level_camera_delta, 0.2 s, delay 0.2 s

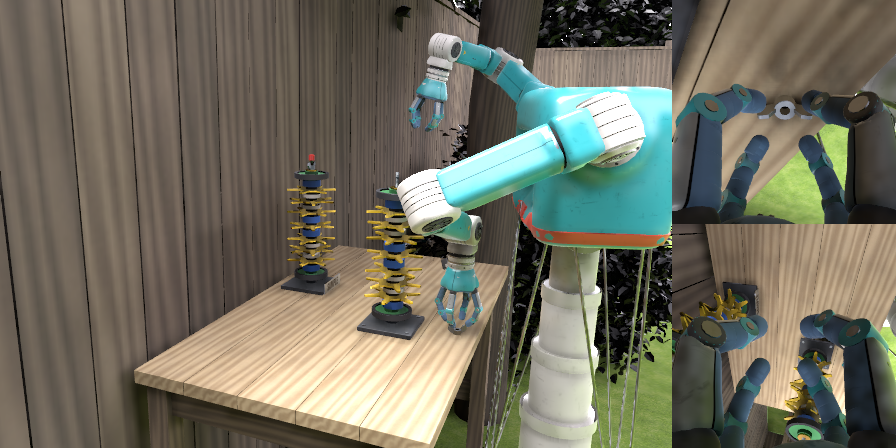R 244 85 1616, -22 97 9, 40 17 -90, 37, tips 0 -25 123, 25 0 123, 0 25 123, -25 0 123. L 289 507 1242, 0 100 0, 57 0 82, 39, tips 0 26 123, 26 0 123, 0 -26 123, -26 0 123. Base. Camera 543, 0 22 97, 100 -1 0

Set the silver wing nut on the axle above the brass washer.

R500500500500500500501t500500500i500500500m500500500r500500500 L500524500500500500501t500500499i500500500m500500500r500500500 B500500500
